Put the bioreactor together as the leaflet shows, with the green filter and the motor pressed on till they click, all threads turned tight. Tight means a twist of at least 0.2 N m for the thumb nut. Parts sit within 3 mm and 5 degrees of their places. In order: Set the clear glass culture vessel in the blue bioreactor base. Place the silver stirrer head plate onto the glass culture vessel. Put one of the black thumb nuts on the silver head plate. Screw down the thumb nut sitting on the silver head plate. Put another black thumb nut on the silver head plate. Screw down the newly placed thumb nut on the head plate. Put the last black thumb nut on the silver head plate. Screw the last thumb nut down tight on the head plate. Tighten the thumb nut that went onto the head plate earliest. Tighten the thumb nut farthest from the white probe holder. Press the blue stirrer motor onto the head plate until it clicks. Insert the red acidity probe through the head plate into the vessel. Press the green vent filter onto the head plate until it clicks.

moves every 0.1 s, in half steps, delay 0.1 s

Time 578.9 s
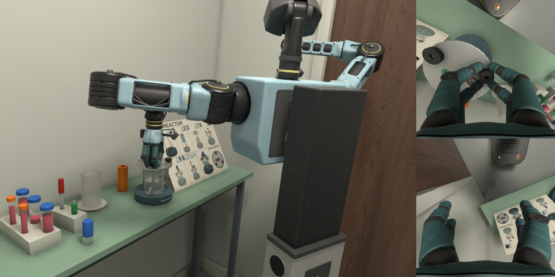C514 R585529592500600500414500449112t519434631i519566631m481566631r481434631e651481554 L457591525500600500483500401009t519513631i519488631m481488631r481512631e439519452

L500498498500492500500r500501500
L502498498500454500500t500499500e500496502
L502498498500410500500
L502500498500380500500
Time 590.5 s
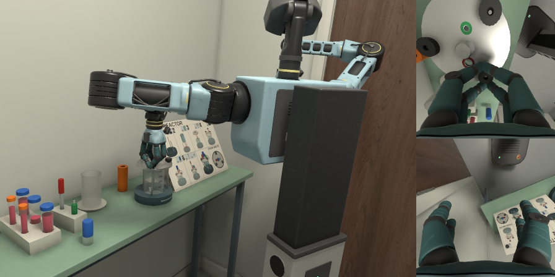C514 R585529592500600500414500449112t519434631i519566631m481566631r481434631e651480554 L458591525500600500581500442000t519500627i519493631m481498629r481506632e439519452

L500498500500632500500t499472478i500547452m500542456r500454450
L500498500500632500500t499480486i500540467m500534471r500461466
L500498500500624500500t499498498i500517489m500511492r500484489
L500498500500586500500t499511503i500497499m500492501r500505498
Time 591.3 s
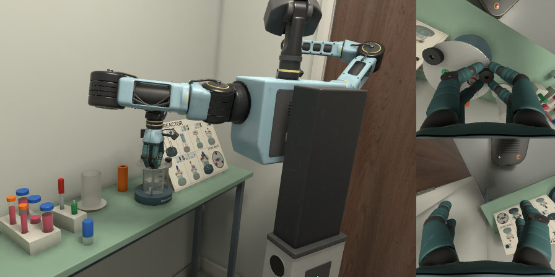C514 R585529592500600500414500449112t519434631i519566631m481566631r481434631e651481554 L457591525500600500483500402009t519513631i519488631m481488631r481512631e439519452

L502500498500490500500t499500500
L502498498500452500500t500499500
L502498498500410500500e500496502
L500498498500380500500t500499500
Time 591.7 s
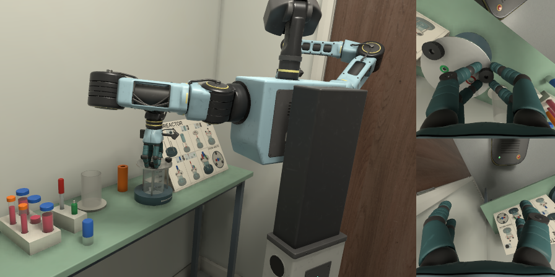C514 R585529592500600500414500449112t519434631i519566631m481566631r481434631e651481554 L457591525500600500500500400012t519514631i519486631m481487631r481514631e439519452

L500500498500370500500
L500500498502368500500
L502500498502368500500e500498498
L502498498502368500500
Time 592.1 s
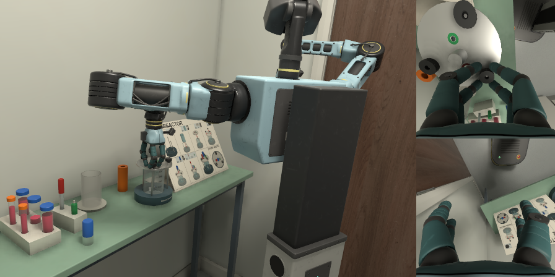C514 R585529592500600500414500449112t519434631i519566631m481566631r481434631e652480554 L457591525500600500572500431011t518514631i519486631m481487631r481514631e439519452

L502498498500368500500
L500498498500366500500
L500500498500366500500
L500500498500368500500e500494500
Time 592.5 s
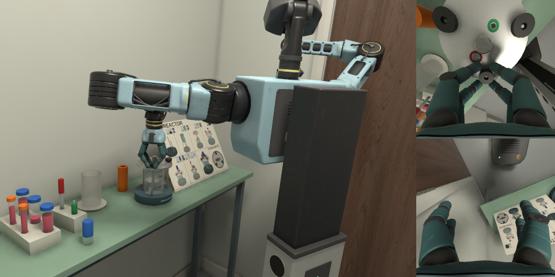C514 R585529592500600500414500449112t519434631i519566631m481566631r481434631e651480554 L457590525500600500600500507011t518514631i519486631m481487631r481514631e439519452

L502500498500368500500
L502498498500368500500
L502498498500368500500
L500498498500368500500
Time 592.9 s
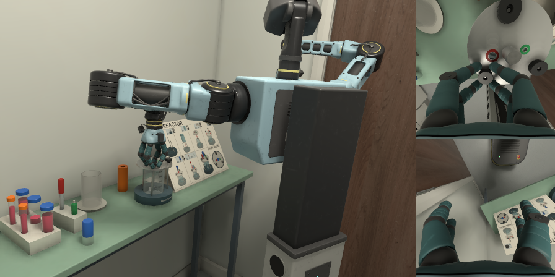C514 R585529592500600500414500449112t519434631i519566631m481566631r481434631e651481554 L457591525500600500562500579011t518514631i519486631m481487631r481514631e439519453

L500500498500366500500
L500500498500366500500e500496500
L502500498500368502500
L502498498500368502500
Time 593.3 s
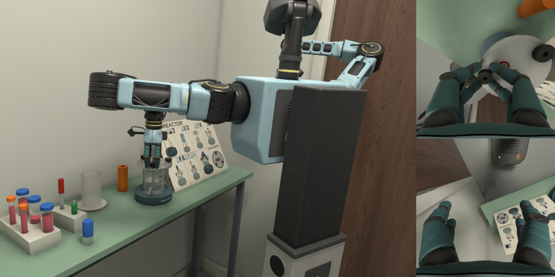C514 R585529592500600500414500449112t519434631i519566631m481566631r481434631e651481554 L457591525500600500482500598011t518514631i519486631m481487631r481514631e439519452

L502498498500368500500
L500498498500368500500
L500500498500368500500e500498502
L500500498500366500500
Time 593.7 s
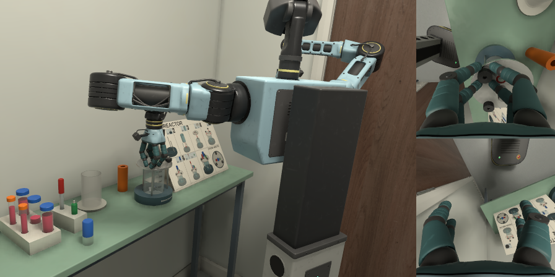C514 R585529592500600500414500449112t519434631i519566631m481566631r481434631e651481554 L457590525500600500416500554011t518514631i519486631m481487631r481514631e439520452

L502500498500366500500
L502498498500368500500
L500498498500368500500
L500500498502368500500e502496502
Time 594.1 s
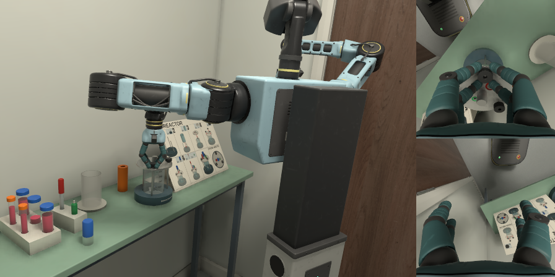C514 R585529592500600500414500449112t519434631i519566631m481566631r481434631e652480554 L458590525500600500404500473011t518514631i519486631m481487631r481514631e439520452

L500500498502382500500t500495500i500506500m500505500r500495500
L502498498500460500500
L502498498500548500500t500494500i500506500m500505500
L500500498500608500500t500494500i500506500m500505500r500495500
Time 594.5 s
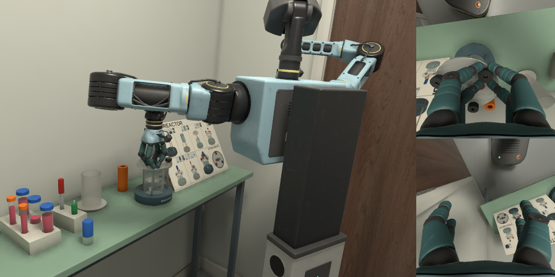C514 R585529592500600500414500449112t519434631i519566631m481566631r481434631e651481554 L458591525500600500429500429003t518510631i519490632m481490631r481510631e439519452

L500500498500628500500t500500499i500501499m500505500r500495500
L500498500500632500500t500499500i500503499m500501500r500499500e500498502
L500498500500632500500t500485492i500524486m500522487r500479488
L500500500500632500500t500471482i500541468m500538469r500462469
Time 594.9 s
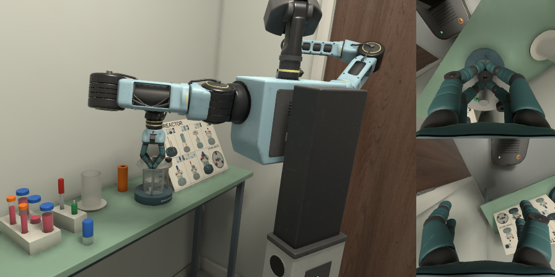C514 R585529592500600500414500449112t519434631i519566631m481566631r481434631e651481554 L458591525500600500400500500000t519506631i519492632m481494631r481507631e439520452

L500500500500634500500t500466472i500547451m500545452r500455453e500496502
L500498500500634500500i500545453m500544453
L500498498500634502500t499470475r500458456
L500498498502632500500i500545452
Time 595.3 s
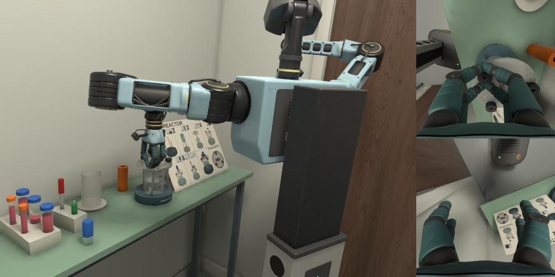C514 R585529592500600500414500449112t519434631i519566631m481566631r481434631e651480554 L457591525500600500433500574000t519501628i519495631m481497630r481504629e439519452

L500498498502632500500i500546451m500543454e502496502
L500498498500632500500
L500498498500634500500
L498498498500634500500
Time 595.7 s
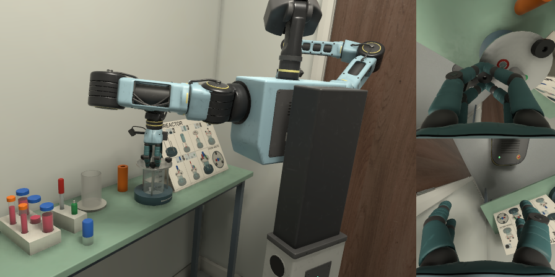C514 R585529592500600500414500449112t519434631i519566631m481566631r481434631e651481554 L458591525500600500510500599000t519501628i519494631m481497630r481503629e439519452

L498498498500632500500i500547450
L498498498500632500500e500494500
L498498498500632500500
L498498498500634500500
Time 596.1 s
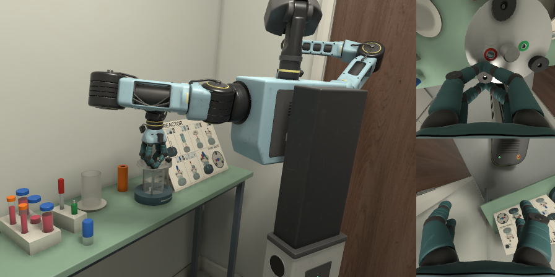C514 R585529592500600500414500449112t519434631i519566631m481566631r481434631e651481554 L458591525500600500581500559000t519501628i519493632m481497630r481503629e439519453

L498498500500634500500
L498498500500632500500
L498498500500632500500e500494500
L498498500502632500500
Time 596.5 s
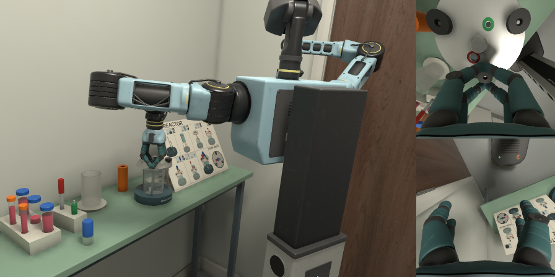C514 R585529592500600500414500449112t519434631i519566631m481566631r481434631e651481554 L458591525500600500598500480000t519501628i519493632m481497630r481504629e439519453

L498498500500632500500r500457455
L498498500500632500500
L498498500500634500500t500471476i500547450m500542455r500458456
L498498500500634500500t500479485i500539466m500534470r500465471e500494500
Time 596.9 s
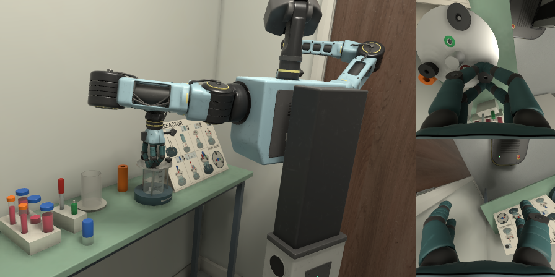C514 R585529592500600500414500449112t519434631i519566631m481566631r481434631e651481554 L458591525500600500551500414000t519501628i519493632m481497630r481504630e439519452

L500498500500626500500t500497497i500517489m500512492r500487492
L500498500500586500500t499512504i500495499m500492501r500507501
L500498500500542500500t499513504i500493499m500490501r500508501
Lt499512504i500491501m500492501r500507501
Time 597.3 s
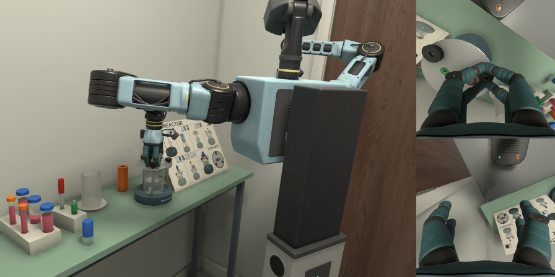C514 R585529592500600500414500449112t519434631i519566631m481566631r481434631e651480554 L458591525500600500486500401000t519505629i519494630m481493630r481508630e439518452

Lt500508502i500493501r500505501
Lt500503501i500497501
Lt500500499
Lt500499499
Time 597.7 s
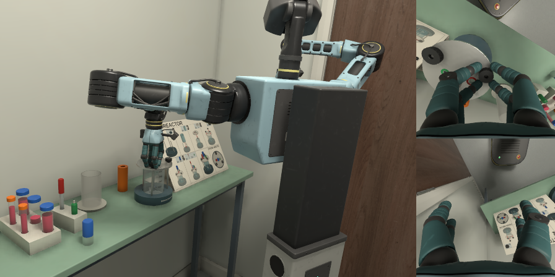C514 R585529592500600500414500449112t519434631i519566631m481566631r481434631e651480554 L457591525500600500483500401012t519515632i519486631m481487631r481513631e439518452

L502498498500476500500t500499500
L500498498500430500500
L500498498500392500500
L500500498500374500500
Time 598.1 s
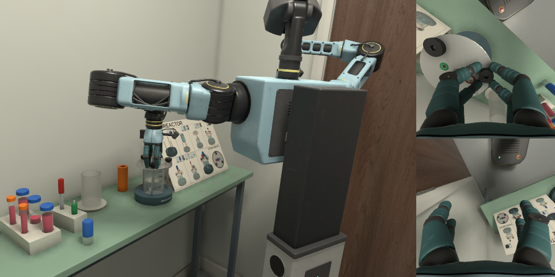C514 R585529592500600500414500449112t519434631i519566631m481566631r481434631e651480554 L457590525500600500509500400011t519514631i519486631m481486631r481514631e439518452

L500500498500368500500e500498502
L502500498500368500500
L502498498500368500500
L502498498500368500500
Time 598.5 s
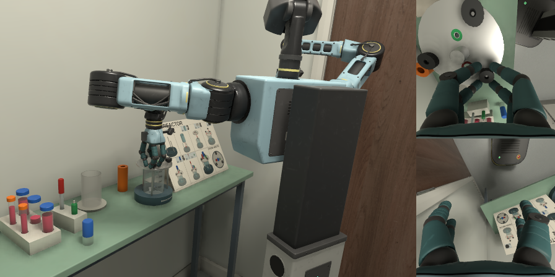C514 R585529592500600500414500449112t519434631i519566631m481566631r481434631e652480554 L457591525500600500579500439011t519514631i519486631m481486631r481514631e439519452

L500498498502366500500
L500500498502366500500e502496502
L502500498500368500500
L502498498500368500500
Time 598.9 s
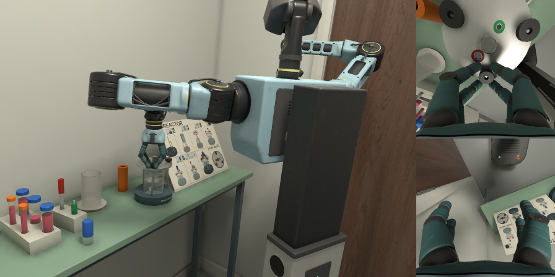C514 R585529592500600500414500449112t519434631i519566631m481566631r481434631e652480554 L457591525500600500598500518011t519514631i519486631m481486631r481514631e439519452

L500498498500368500500
L500500498500368500500
L500500498500368500500
L502500498500368500500e500498502
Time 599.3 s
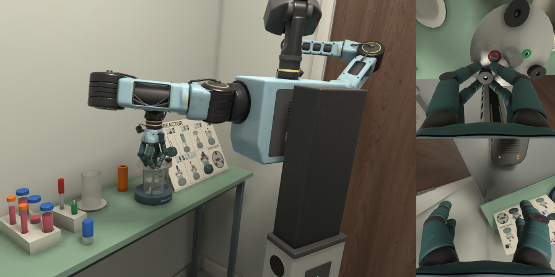C514 R585529592500600500414500449112t519434631i519566631m481566631r481434631e651480554 L457591525500600500553500585011t519514631i519486631m481486631r481514631e439519452

L502498498500366500500
L502498498500366500500
L500498498500368500500
L500500498500368500500e501496506
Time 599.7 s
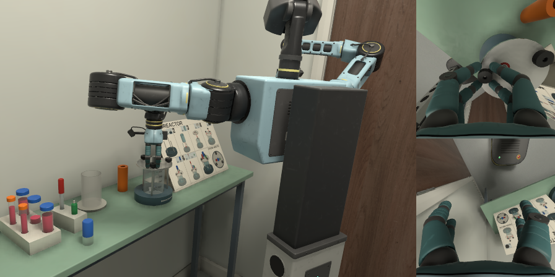C514 R585529592500600500414500449112t519434631i519566631m481566631r481434631e652480554 L457590525500600500472500596011t519514631i519486631m481486631r481514631e439519452

L500500498500368500500
L502500498500368500500
L502498498500368500500
L500498498500366500500
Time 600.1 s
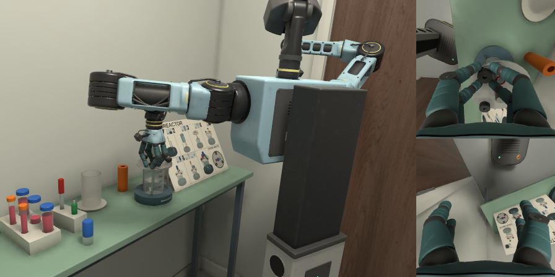C514 R585529592500600500414500449112t519434631i519566631m481566631r481434631e652480554 L457591525500600500410500544011t519514631i519486631m481486631r481514631e439519452

L500498498500366500500
L500500498500366500500e500498500
L500500498500368500500
L502500498500368500500
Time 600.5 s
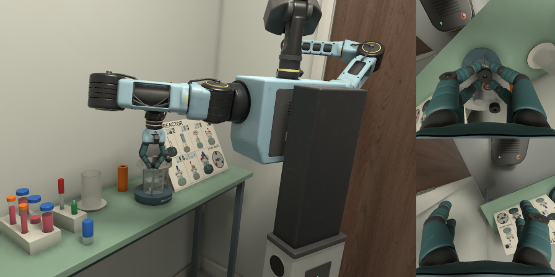C514 R585529592500600500414500449112t519434631i519566631m481566631r481434631e652480554 L457591525500600500407500463011t519514631i519486631m481486631r481514631e439520452

L502498498500418500500t500494500i500506500m500505500r500495500
L502498498500506500500
L500498498500584500500t500494500i500506500m500505500r500495500e500496500
L500500498500622500500i500506500m500505500r500495500
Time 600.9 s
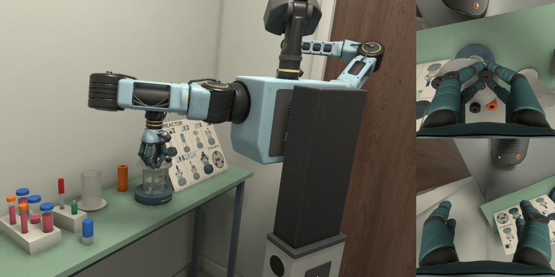C514 R585529592500600500414500449112t519434631i519566631m481566631r481434631e651480554 L458591525500600500424500435002t519509632i519490632m481490631r481510631e439520452

L500500500500632500500t500500499i500501500m500505500r500495500
L500500500500632500500t500492496i500513494m500511495r500489495
L500500500500632500500t500477487i500533477m500531479r500469479e500494500
L500498498500632500500t500468477i500545457m500543459r500457459
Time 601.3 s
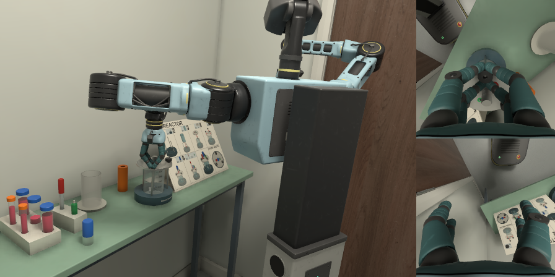C514 R585529592500600500414500449112t519434631i519566631m481566631r481434631e651480554 L458591525500600500401500511000t519504630i519494631m481495631r481506631e439520452

L500498500500632500500t500469474i500545452m500542454r500458454
L500498498500634500500t499470475m500542455r500458455
L500498498500634500500
L500498498500632500500t499472477e500494500
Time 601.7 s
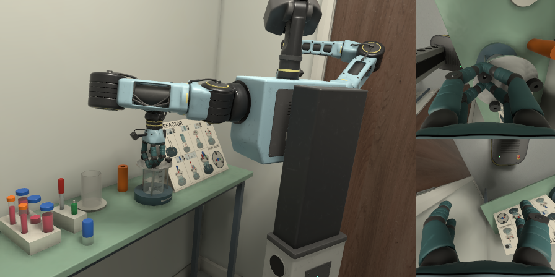C514 R585529592500600500414500449112t519434631i519566631m481566631r481434631e651480554 L458591525500600500441500581000t519500627i519494631m481497630r481504630e439519452

L500498498500632500500i500546451
L500498498502632500500
L500498498502634500500
L498498498500634500500i500547450
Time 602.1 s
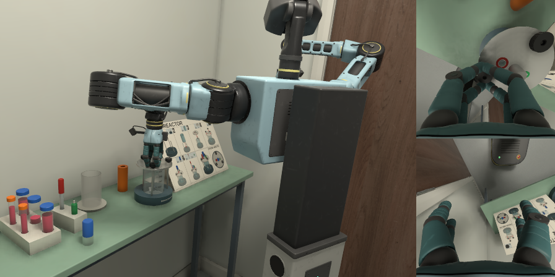C514 R585529592500600500414500449112t519434631i519566631m481566631r481434631e652480554 L458591525500600500521500598000t519500627i519493632m481497630r481504630e439519453

L498498498500632500500e500496500
L498498498500632500500r500457454
L498498498500632500500
L498498500500634500500
